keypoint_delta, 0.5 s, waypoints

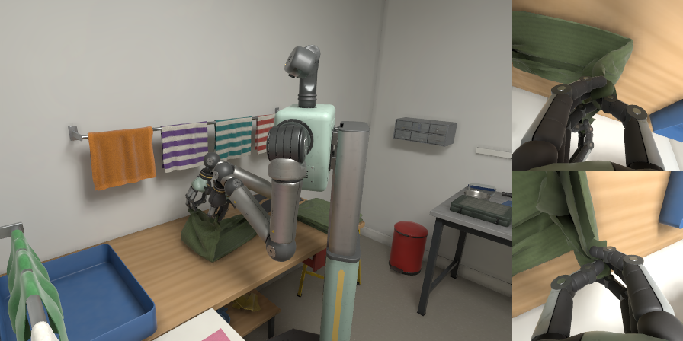R -286 585 1310, -39 92 -8, -76 -37 -53, 0, tips 0 1 140, 23 -2 142, 0 16 149, -23 -2 142. L -170 583 1198, -20 94 28, -53 14 -84, 0, tips 0 3 140, 23 3 141, 0 -14 146, -23 -5 144. Base. Camera 1550, 0 30 95, 100 -1 0

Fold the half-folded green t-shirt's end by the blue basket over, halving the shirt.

R496500496500499500500499500t500515490i500496498m500476490r500496498 L498500496498499500497500500t500483489i500500499m500518493r500508496 B499498497
